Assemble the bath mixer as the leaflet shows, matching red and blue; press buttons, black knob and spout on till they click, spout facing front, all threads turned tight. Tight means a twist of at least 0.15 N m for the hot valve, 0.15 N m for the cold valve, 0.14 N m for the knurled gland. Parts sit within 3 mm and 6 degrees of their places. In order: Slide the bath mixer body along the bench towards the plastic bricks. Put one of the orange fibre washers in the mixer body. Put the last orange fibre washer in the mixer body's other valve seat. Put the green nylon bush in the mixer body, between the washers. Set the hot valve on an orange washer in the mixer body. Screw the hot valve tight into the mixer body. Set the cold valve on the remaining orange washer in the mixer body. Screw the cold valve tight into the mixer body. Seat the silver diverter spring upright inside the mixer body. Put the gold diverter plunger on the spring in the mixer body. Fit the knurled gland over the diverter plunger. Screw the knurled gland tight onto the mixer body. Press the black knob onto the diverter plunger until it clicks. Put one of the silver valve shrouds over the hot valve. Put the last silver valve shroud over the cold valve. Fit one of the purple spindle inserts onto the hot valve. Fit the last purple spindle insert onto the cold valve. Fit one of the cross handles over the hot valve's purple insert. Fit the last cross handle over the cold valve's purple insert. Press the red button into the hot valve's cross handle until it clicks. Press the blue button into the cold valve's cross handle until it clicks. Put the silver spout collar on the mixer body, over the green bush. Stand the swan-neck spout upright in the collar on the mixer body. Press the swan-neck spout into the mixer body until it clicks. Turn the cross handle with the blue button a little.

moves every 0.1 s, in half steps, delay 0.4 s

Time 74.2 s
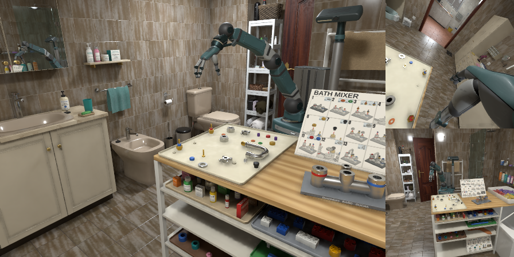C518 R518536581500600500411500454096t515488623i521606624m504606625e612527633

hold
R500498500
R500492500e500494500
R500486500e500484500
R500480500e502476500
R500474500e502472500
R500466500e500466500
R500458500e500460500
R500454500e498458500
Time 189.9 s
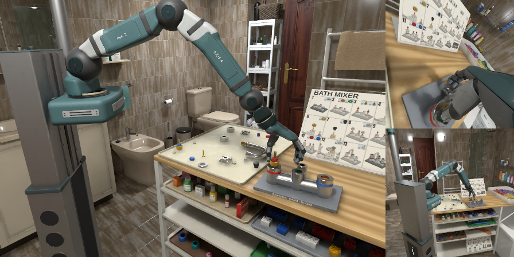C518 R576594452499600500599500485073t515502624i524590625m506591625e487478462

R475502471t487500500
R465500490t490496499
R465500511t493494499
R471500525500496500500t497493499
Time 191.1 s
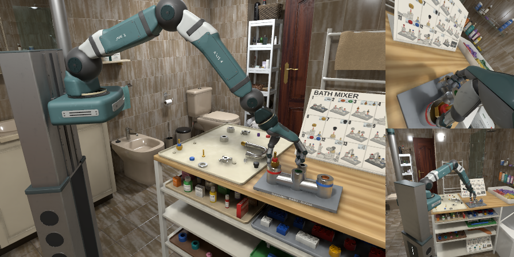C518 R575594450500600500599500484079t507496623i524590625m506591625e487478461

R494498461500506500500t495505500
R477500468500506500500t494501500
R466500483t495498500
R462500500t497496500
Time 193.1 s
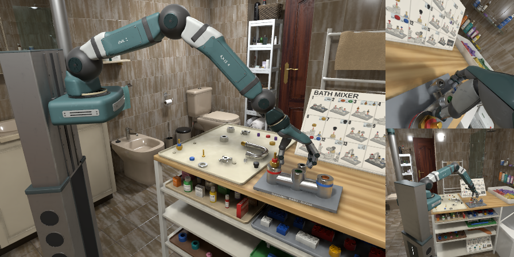C518 R582594443500600500598500480068t519507625i524590625m506591625e488482458

R506502543500492502500t505493500
R525500537500494502500t508497501
R538500522500496500500t509500501
R544500502t507504501
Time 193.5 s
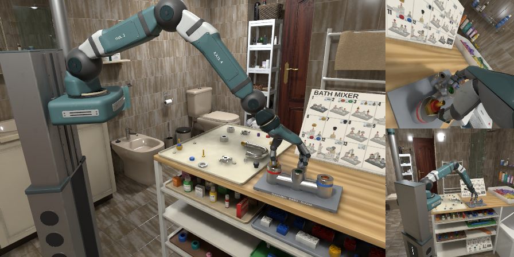C518 R574594444501600500598499480068t509507624i524590625m506591625e486477458

R540500484500502498500t503507501
R527500467500506498500t500508501
R508500459500508500500t497508501
R486500458500506500500t494505500
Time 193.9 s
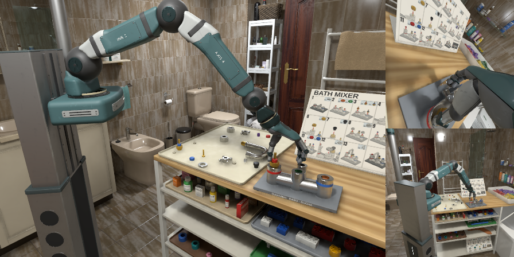C518 R577594452500600500599500485080t515496624i524590625m506591625e487479462

R471500469500506500500t495502500
R461498486t497499499
R459500506500500500500t498495499
R466500523500496500500
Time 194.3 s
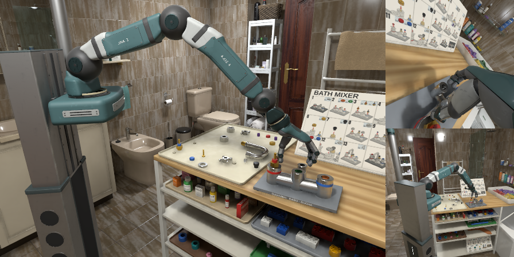C518 R583594446500600500598500482072t520504625i524590625m506591625e489483459

R480502538500494500500t502495500
R497502548500492500500t505492500
R518500542500494500500t506497501
R535500530500496500500t509500501
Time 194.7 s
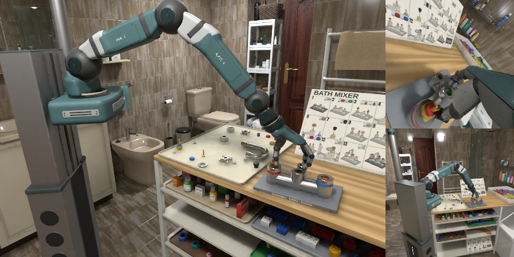C518 R576594442500600500598500479068t513507624i524590625m506591625e486479457

R541502508t505503501
R541502488t502505501
R531500471500504500500t499504500
R514498459500506500500t496503500
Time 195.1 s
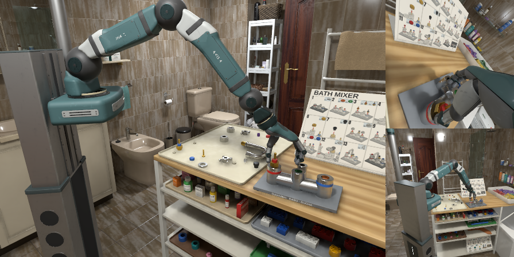C518 R575594450500600500599500484077t514499624i524590625m506591625e486477461

R494500457500508500500
R475500463500506500500t495501500
R464500478500504500500t498500500
R458500498
